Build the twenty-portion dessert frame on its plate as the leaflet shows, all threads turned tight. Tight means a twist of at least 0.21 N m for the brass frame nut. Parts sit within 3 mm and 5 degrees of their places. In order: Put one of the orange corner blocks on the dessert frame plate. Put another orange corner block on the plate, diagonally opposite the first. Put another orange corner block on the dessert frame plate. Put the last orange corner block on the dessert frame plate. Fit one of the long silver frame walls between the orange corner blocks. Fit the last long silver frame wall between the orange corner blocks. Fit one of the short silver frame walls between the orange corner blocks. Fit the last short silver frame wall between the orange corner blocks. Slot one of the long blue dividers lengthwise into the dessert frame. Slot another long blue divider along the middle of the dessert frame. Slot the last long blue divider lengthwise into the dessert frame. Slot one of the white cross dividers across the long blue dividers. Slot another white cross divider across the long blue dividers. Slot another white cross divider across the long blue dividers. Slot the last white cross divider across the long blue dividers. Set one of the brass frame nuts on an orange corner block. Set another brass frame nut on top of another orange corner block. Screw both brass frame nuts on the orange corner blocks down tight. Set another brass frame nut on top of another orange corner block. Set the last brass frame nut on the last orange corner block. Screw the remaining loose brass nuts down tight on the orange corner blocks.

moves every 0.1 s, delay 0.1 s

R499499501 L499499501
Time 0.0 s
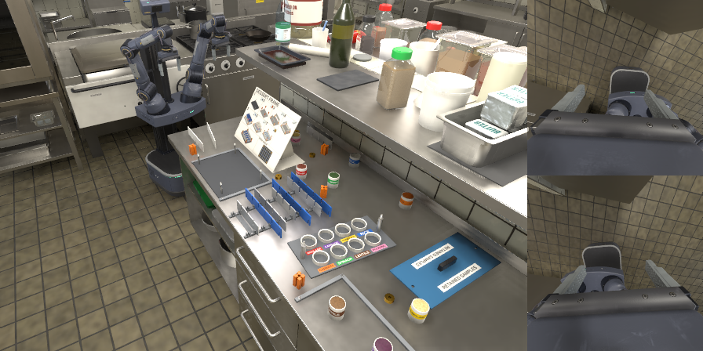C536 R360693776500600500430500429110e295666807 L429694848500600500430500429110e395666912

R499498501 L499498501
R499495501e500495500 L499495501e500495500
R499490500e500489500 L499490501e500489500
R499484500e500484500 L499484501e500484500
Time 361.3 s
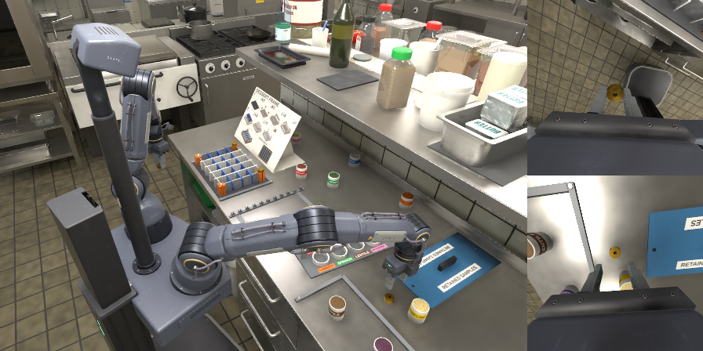C536 R599736426500600500588500548047e529651403 L386723573500600500577500436029e400609520

R498534501
R498533500
R498528500
R498521501
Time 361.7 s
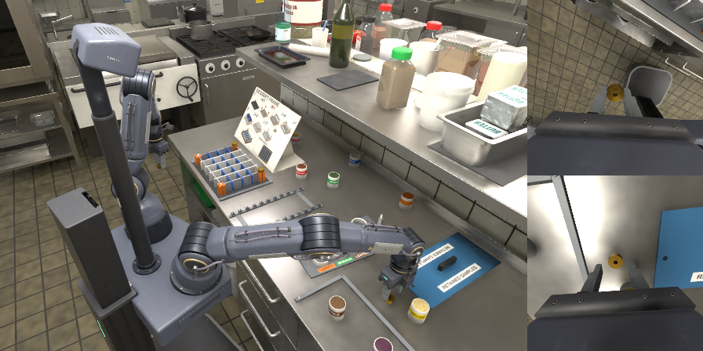C536 R599750426500600500587500549047e532658403 L386723573500600500577500436029e400609520

R498514501
R498507500
hold
R499499500
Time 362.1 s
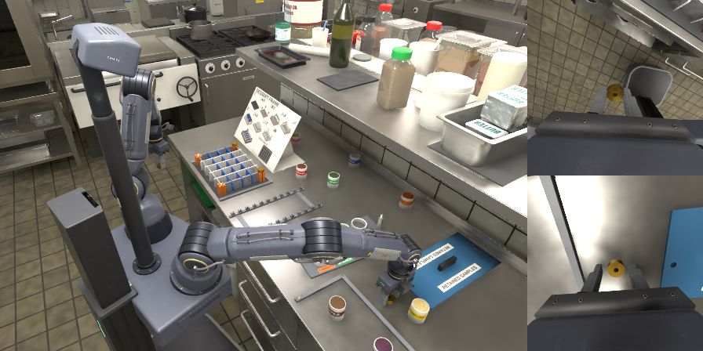C536 R599755427500600500587500549047e533660403 L386723573500600500577500436029e400609520

R499499500500500500474
hold
hold
hold
hold
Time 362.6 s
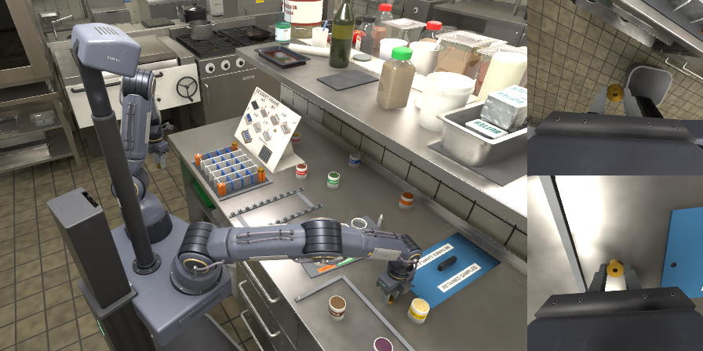C536 R599755427500600500587500549029e533660403 L386723573500600500577500436029e400609520

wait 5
R499499501
hold
hold
hold
R499490500 L500500502500495500500
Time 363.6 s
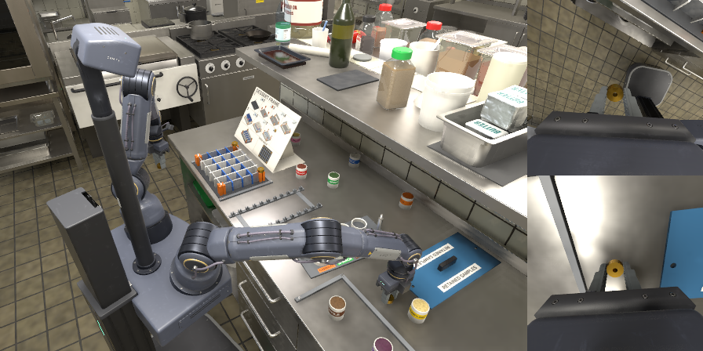C536 R599755427500600500587500549029e533660403 L386723573500600500577500436029e400609520

R499479499 L502500505500490500500
R499466500 L505501510500483500500
R498459501500499500500 L507502513500477500500
R493458505500496500500 L508503515500473499500
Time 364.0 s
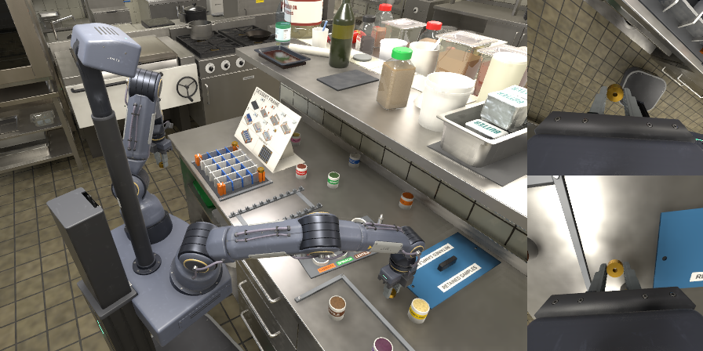C536 R599742427500600500587500550029e530653403 L389724577499600500590501457029e407612523

R484463510500493500500 L508502515501472499500
R472474519500487500500 L508502516501470500500e528516511
R462488527500482500500 L509502516500471500500e529518512
R458495531500480500500e486480498 L509503517500471499500e525518512
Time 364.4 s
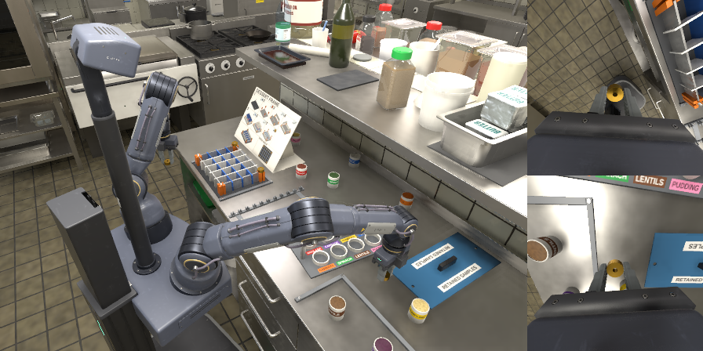C536 R588731435500600500576500565029e523641403 L393725584499600500600501500029e419618528

R456496531500480500500 L509503517500471499500
R456497531500480501500 L508502516500471500500
R457496532501480501500 L509502515500471500500
R457497531501480500500 L509503516501471500500
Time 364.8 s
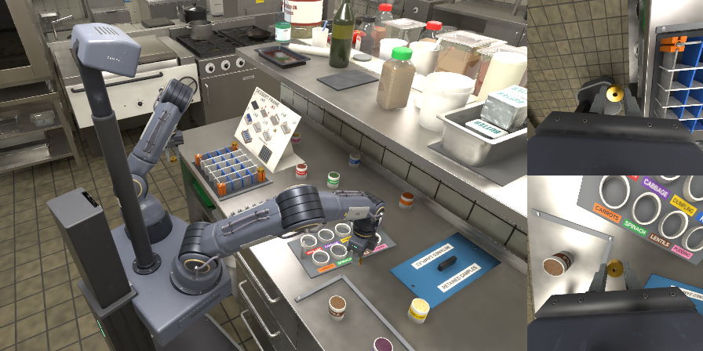C536 R569730449500600500553500585029e517634403 L397726591500600499590501544029e428626533

R456496531500479500500 L509503516501471500500
R456496531500479500500 L509502516500470499500
R456496532500480500500 L509502516500470499500e516521510
R456497532500480501500 L509502516500470500500
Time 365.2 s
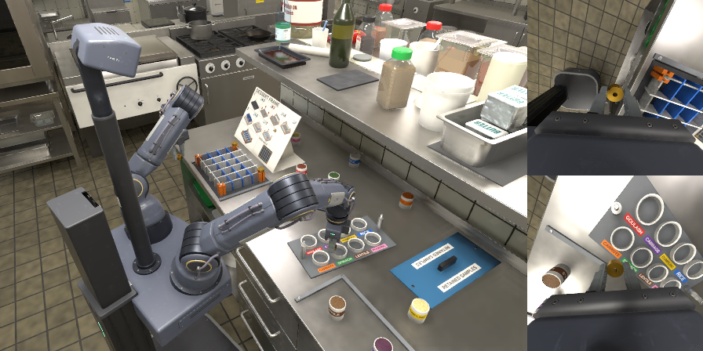C536 R550729463501600500524500597029e514629407 L402728598500600500561500579029e435634537

R457497531500480501500 L509502516501471500500
R457497531500479500500e502500512 L509502516501471500500
R456496531501479500500e504502514 L509502516500470500500
R457497531500480501500e505502517 L509502516500471500500
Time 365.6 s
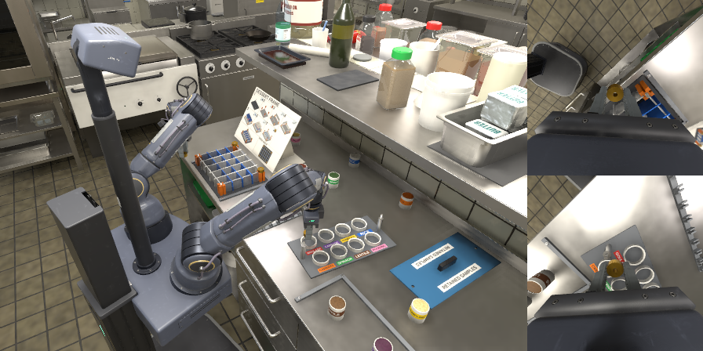C536 R532728477500600500492500600029e514628412 L406729606499600500521501598029e439643540

R457497531500480500500e506503521 L509503516501471499500
R456497531500480500500 L509503515501471499500
R457497530500480500500 L509502515500471500500
R460497529501481500500 L509502515500472500500
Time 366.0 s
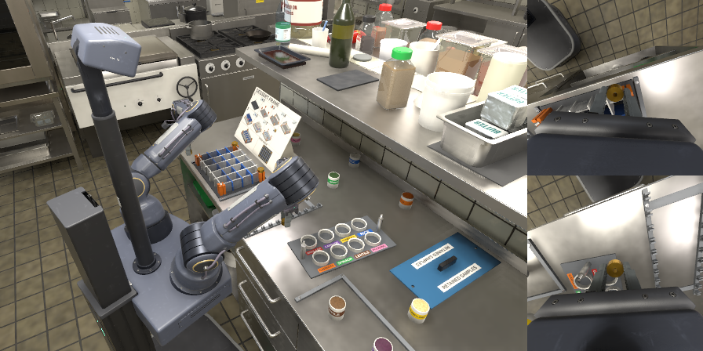C536 R513727491500600500462500593029e516629423 L411731613500600500477500597029e441650544

R464497526501483500500 L508502514500474500500e503517508
R469498521500486501500 L507501511501477500500e503516507
R477500515500489501500 L506503508501482500500
R485505509500493500500 L504505505500488500500
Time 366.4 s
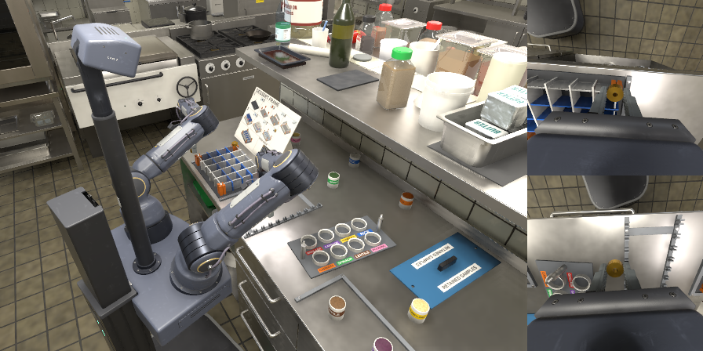C536 R500727501500600500443500582029e517632433 L414732618499600500446500584029e443656547

R492508505500496500500 L502506503500493499500
R497506501 L500504501
R500501499501500500500
hold
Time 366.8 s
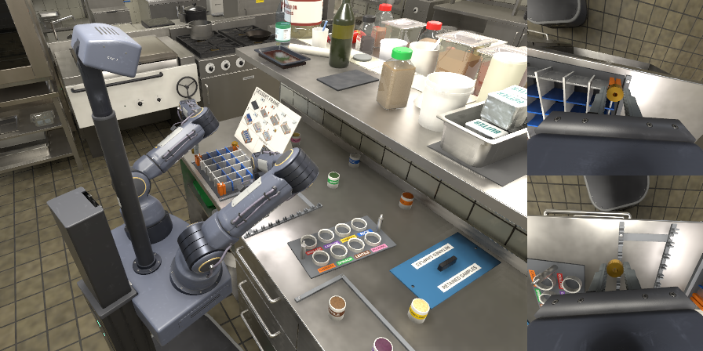C536 R498729502500600500440500580029e518633436 L415734619500600500440500580029e442657548

hold
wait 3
R500500498 L499498498
hold
hold
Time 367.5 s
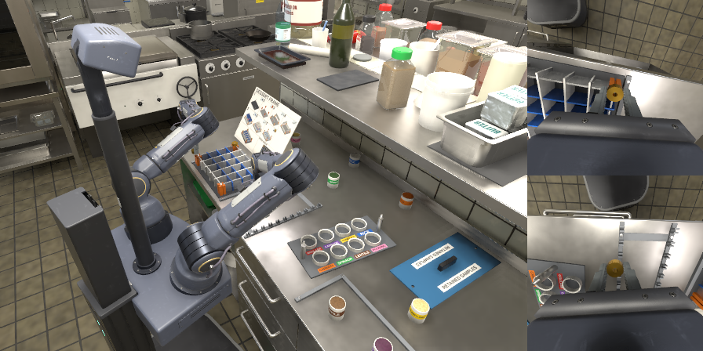C536 R498729502500600500440500580029e518633436 L415734619500600500441500580029e442657548

hold
Le497495501
Le489482501
Le481474502
Le477473503
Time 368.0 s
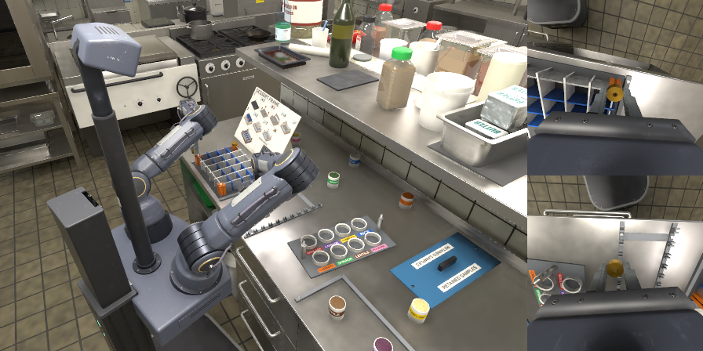C536 R498729502500600500440500580029e518633436 L415734619500600500440500580029e438650548

Le476475503
Le475477504
Le474480505
Le474483505
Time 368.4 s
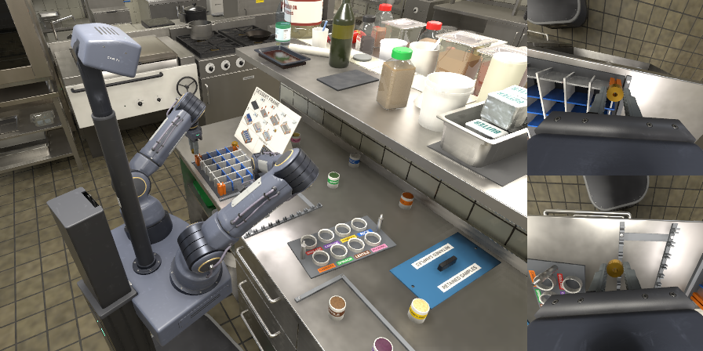C536 R498729502500600500440500580029e518633436 L415734619500600500440500580029e427640550

Le474486505
Le473488506
Le476490506
hold
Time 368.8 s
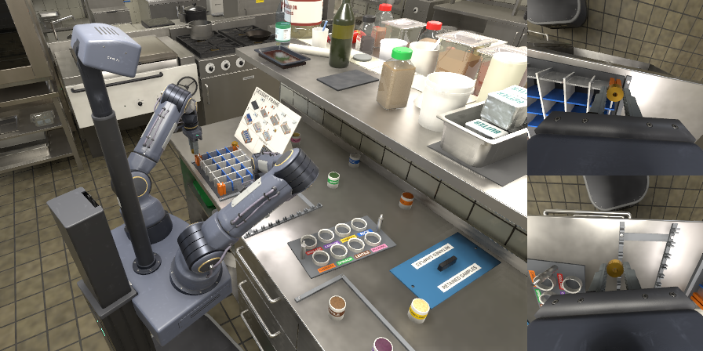C536 R498729502500600500440500580029e518633436 L415734619500600500441500580029e415634552

hold
hold
R500499499
hold
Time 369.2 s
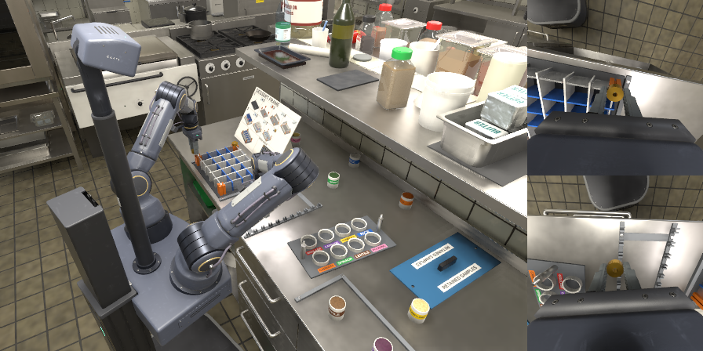C536 R498729502500600500440500580029e518633436 L415734619500600500440500580029e415634552

R498499501500499500500
R493499507500497500500
R487500515500495500500 L500499499
R480500523500492500500
R473500530500489500500
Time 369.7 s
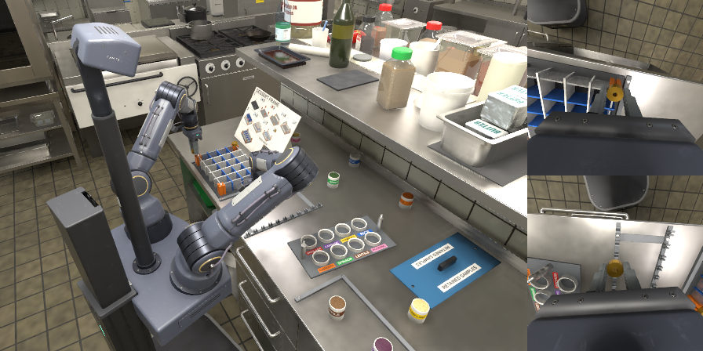C536 R494729507500600500435500576029e518635443 L415734619500600500440500580029e415634552

R469501535500487500500
R469501537501487500500e492517542
R468501538501487500500e489518541
R468500537501487500500e485517541
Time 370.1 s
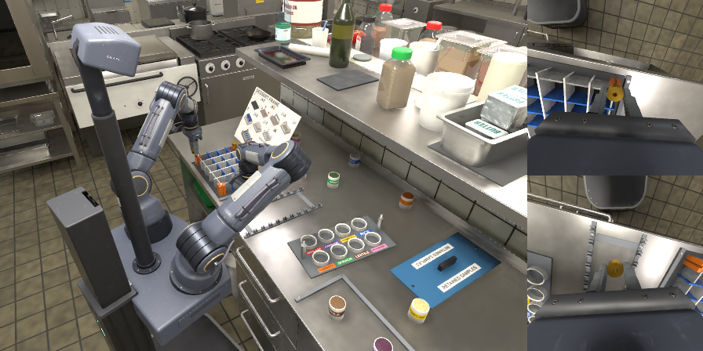C536 R481730523500600500422500562029e514642462 L415734619500600500440500580029e415634552

R468500537501486500500e482517540
R468500537501486500500
R468501537501487500500
R469501536501487500500
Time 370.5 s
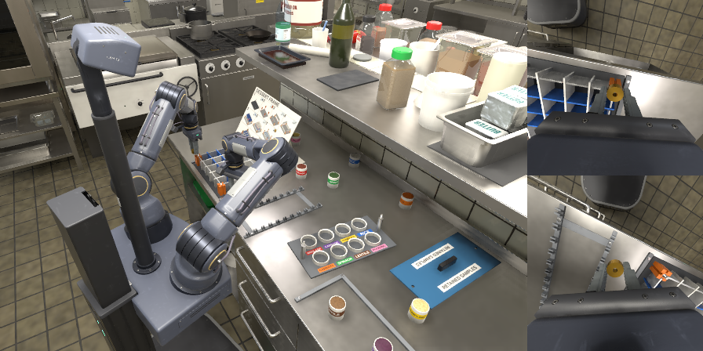C536 R467731540500600500411500545029e505649479 L415734619500600500440500580029e415634552

R470501535500487500500
R473500531500489500500
R478500525501491500500
R485502518501493500500
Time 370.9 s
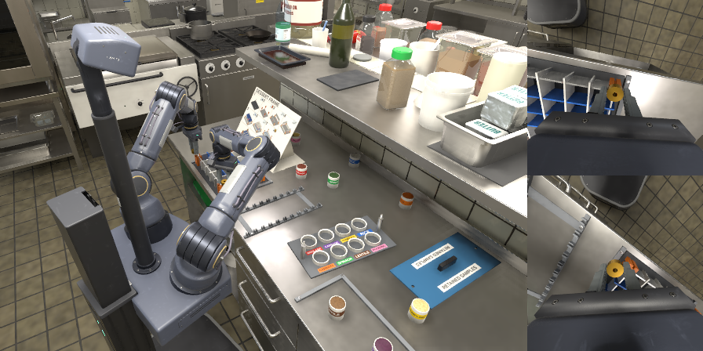C536 R455731555500600499404500528029e493655491 L415734619500600500440500580029e415634552

R491505510501496500500
R495506504501498500500
hold
R500500499
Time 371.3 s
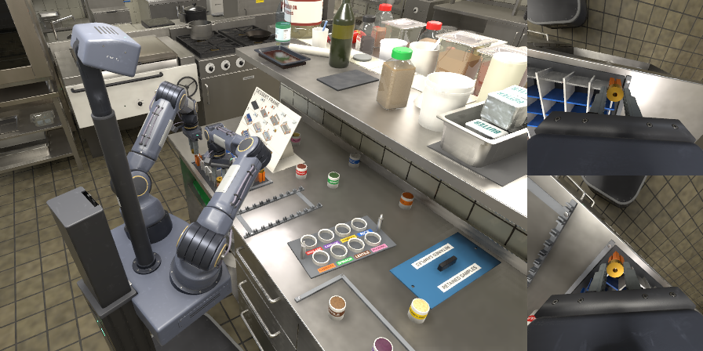C536 R451734560500600500403500522029e490658494 L415734619500600500440500580029e415634552

hold
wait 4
R500498498
hold
hold
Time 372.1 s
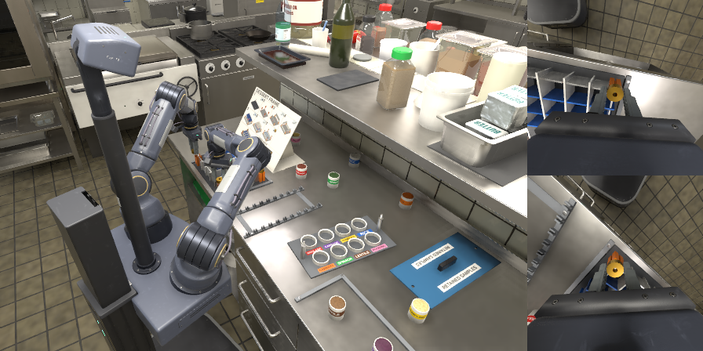C536 R451734560500600500403500522029e490658493 L415734619500600500440500580029e415634552

hold
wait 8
R501502502 L504500501
R502504506 L508502503
R502505507 L508504504500500501500
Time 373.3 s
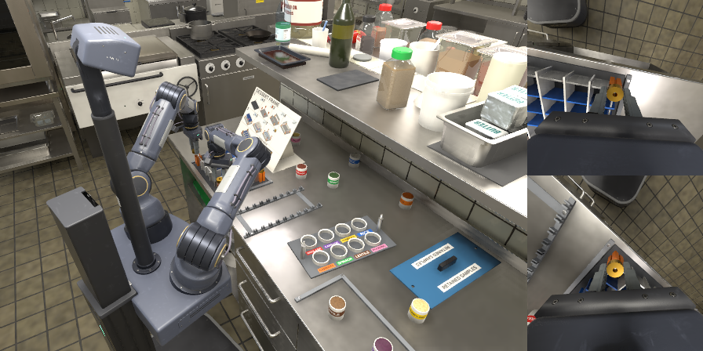C536 R451735561500600500403500522029e489659494 L416735620500600500440500580029e416635553

R501505504500500500500 L505504502
R500505501 L502504500
R500505499 L501505499
R500505499 L500505499
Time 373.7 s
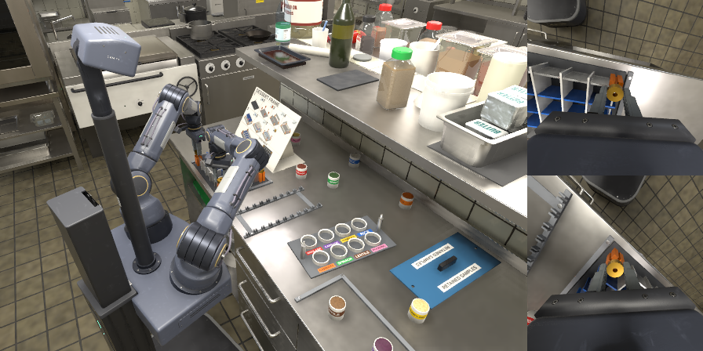C536 R452737563500600500403500522029e488661496 L418737621499600500440500580029e417637554

R500505498 L500505499
R500503498
hold
hold
R500500499500525500500e499502501 L500500499500524500500
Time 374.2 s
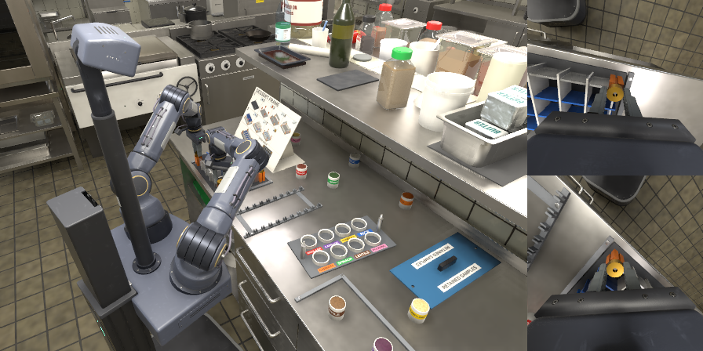C536 R452739563500600500403500522029e488661496 L418739621499600500440500580029e417638554

R500500499500549500500 L500500499500549500500
R501500499500557500500 L500500499500557500500
R501500499500558500500 L500500499500558500500
R501500499500558500500 L500500499500558500500
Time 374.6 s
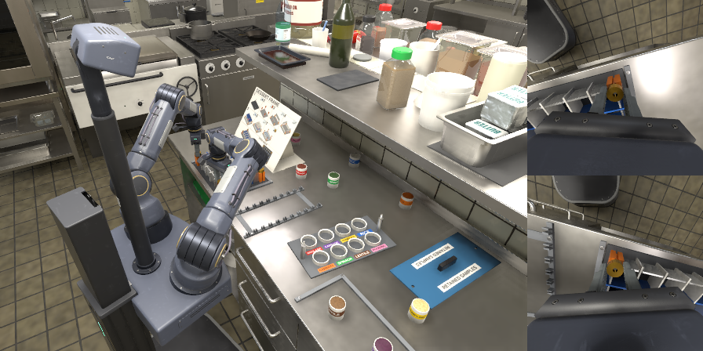C536 R452739563500600500439500579029e486659496 L418739621499600500504500600029e411636556

R501500498500559500500e495494500 L500500499500559500500
R501500498500558500500 L500500498500558500500
R501500498500557500500 L500500498500557500500
R500500498499558500500 L500500498499558500500
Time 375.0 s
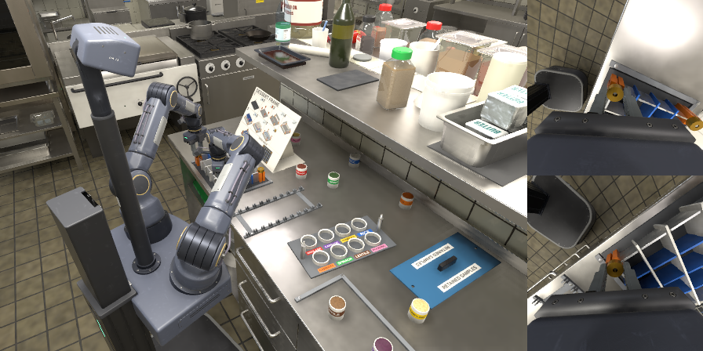C536 R452739563499600500522500597029e483655495 L418739621500600501580500560029e403635558

R500500498499557499500 L500500498499558500500
R500500498500557499500e491494501 L500500498500558500500
R500500498500559500500 L500500498500559500500
R500500498500558500500 L500500498500558501500
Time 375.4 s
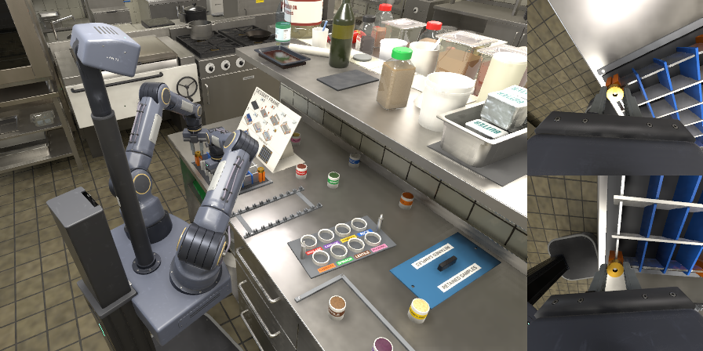C536 R452739563500600500589500546029e479651495 L418739621500600500597500477029e396635560

R500500498500559500500 L500500498500558501500
R500500498500559500500 L500500498500559500500
R500500498500557500500 L500500498500557500500
R500500498500558500500 L500500498500558500500
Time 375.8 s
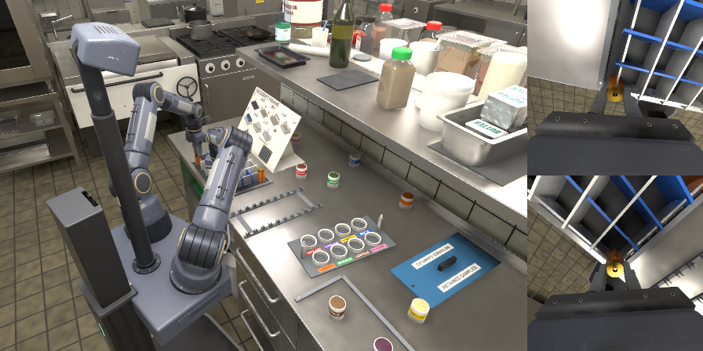C536 R452739563500600500592500461029e474647495 L418739621500600500545500410029e390636561

R500500498500559500500e488497501 L500500498500559501500
R500500498500558500500 L500500498500558501500
R500500499500557500500 L500500498499557500500
R500500499500558500500 L500500498499558500500
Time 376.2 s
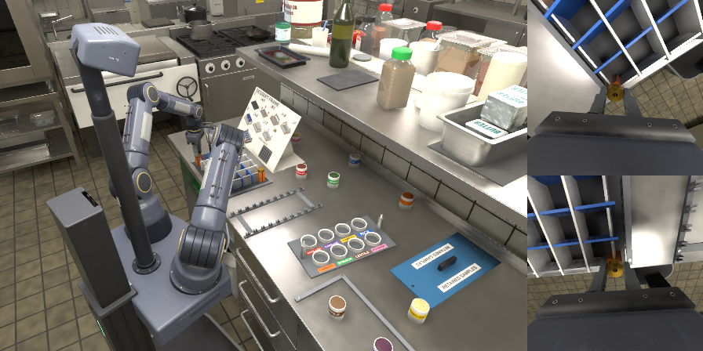C536 R452739563500600500528500404029e468645494 L418739621499600500459500409029e385638563

R500500499500557500500 L500500498500557500500
R500500499500558500500 L500500498500558500500
R500500499500554500510 L500500498499555500510
R500500499500535500509 L500500498500535500509
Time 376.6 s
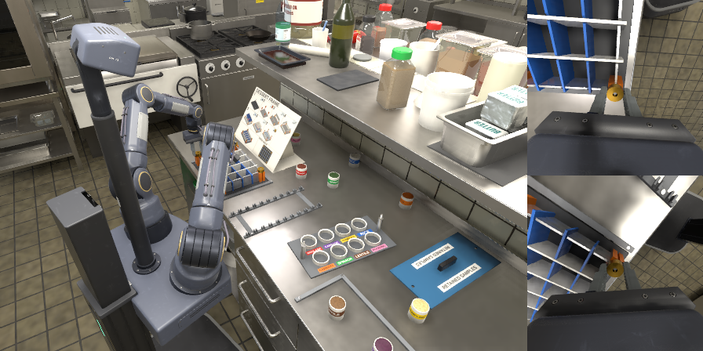C536 R452739563500600500445500417029e461643494 L418739621500600500404500473029e380641565

R500500499500511500500 L500500498500511500500
R500500499500480500500e509504502 L500500498500480500500
R500499498500454500500 L500499499500454500500
R500499498500444500500 L500498499500444500500
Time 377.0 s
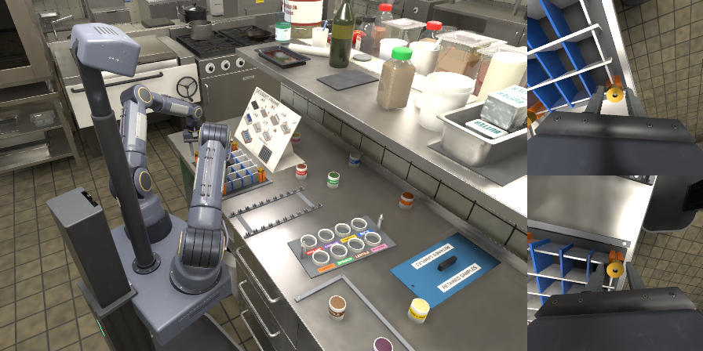C536 R452740563500600500446499416038e463644494 L418739621500600500404500470038e381640564

R500499499500442500500 L500498499500442500500
R500499499500441500500 L500498499501441500500
R500499498501443500500 L500499499501443500500
R500499498501442500500e517508501 L500499498500442500500
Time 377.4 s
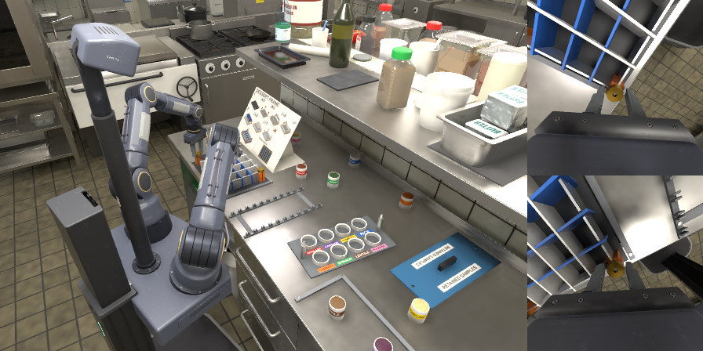C536 R452739563500600499530499405038e469645494 L418739621500600500461500408038e386638563

R500499499500441500500 L500499498500441500500
R500499499500441500500 L500498499500441500500
R500499498500443500500 L500498499500442500500
R500500498500442500500 L500499499500442500500
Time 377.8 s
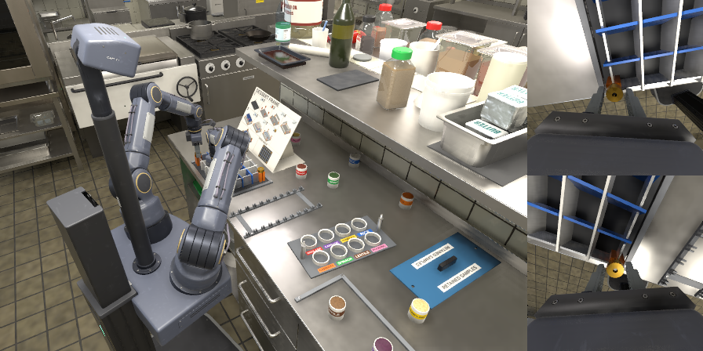C536 R452739563500600500593500464038e475649495 L418739621500600500547500412038e392636561

R500500499500443500500 L500499499500443500500
R500499499500443500500 L500499498500443500500
R500499498500442500500 L500499498500442500500
R500499498500442500500e512512502 L500499498500442500500
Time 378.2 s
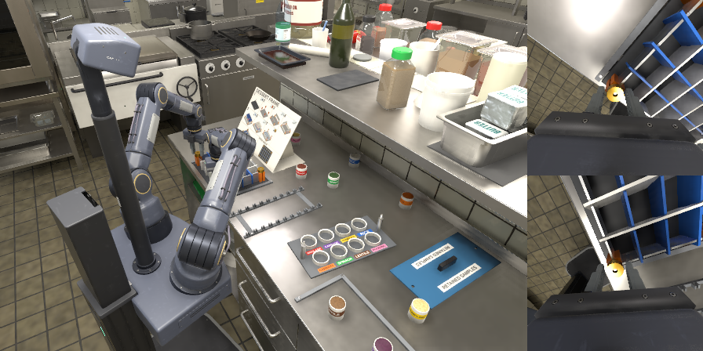C536 R452739563500600500588500547038e480652495 L418739621500600500598500479038e398635559

R500500499500441500500 L500499499501441500500
R500500499500443500500 L500499499500443500500
R500499498500443500500 L499499499500443500500
R500499498500442500500 L499499499500442500500
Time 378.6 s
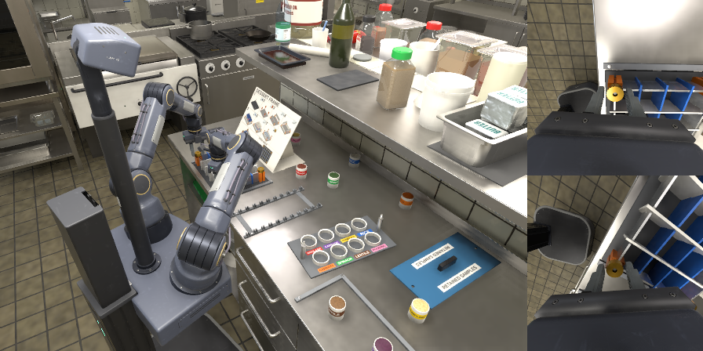C536 R452739563500600499519501598038e484656496 L418739621500600500578500563038e405636558

R500499499501442500500 L500499498500443500500
R500499499501441501500e509511501 L500499498500442500500
R500499498500442500500 L500499498501441500500
R500500498500442500500 L500499499501442500500
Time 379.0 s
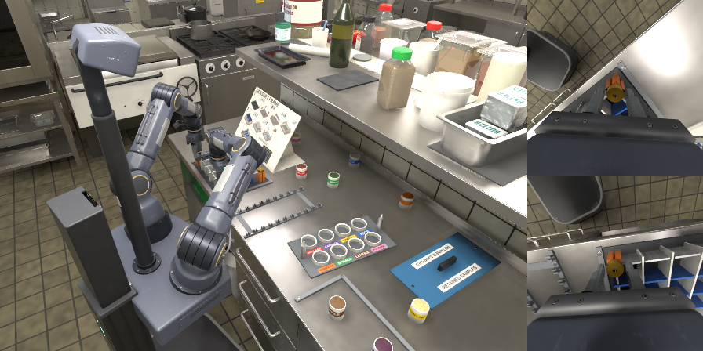C536 R452739563500600500437500578038e487660496 L418739621500600500503500600038e412636556

R499499499500445500486e505512502 L500499499500446500486
R500499499500464500500 L500499499500465500500
R500500498500485500500 L500499499500485500500
L500498498500496500500
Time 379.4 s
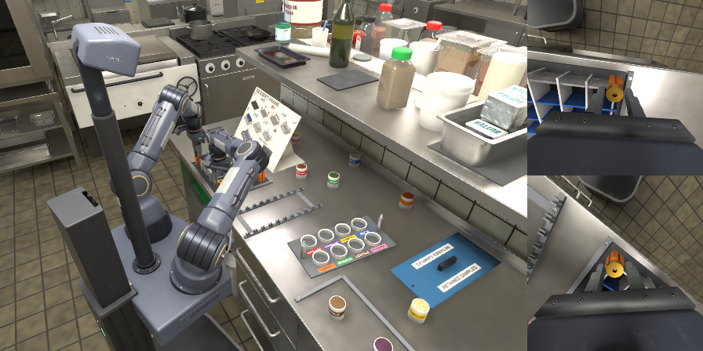C536 R452739563500600499403500524038e489663496 L418739621500600500442500581030e417638555

R500499499
hold
hold
hold
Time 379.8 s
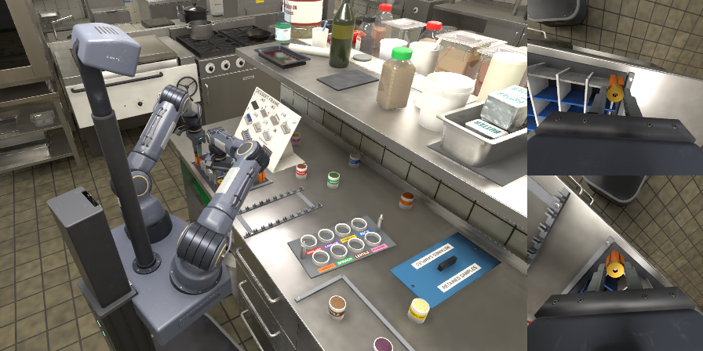C536 R452739563500600499403500523030e489663496 L418739621500600500440500580029e417638555

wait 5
L500497498
hold
hold
R500499498500524500500 L500498498500524500500
R500499498500548500500 L500498498500549500500
R500499498500557500500 L500498498500558500500
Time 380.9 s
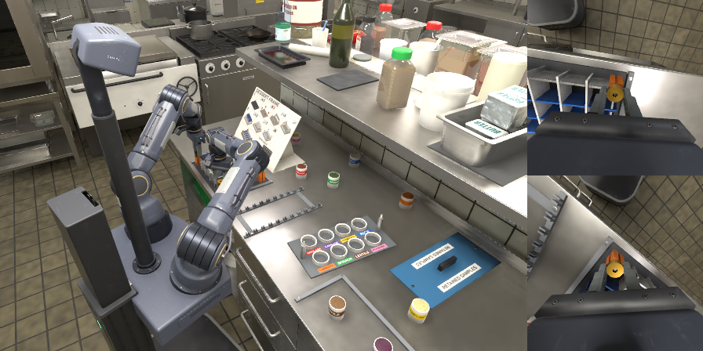C536 R452739563500600499411500546029e488661496 L418739621500600500461500592029e414637555

R500499498500559500500 L500498498500559500500
R500499498500557499500e494494500 L500498498500557500500
R500499498500557499500 L500498498500557500500
R500499498500558500500 L500498498500558500500
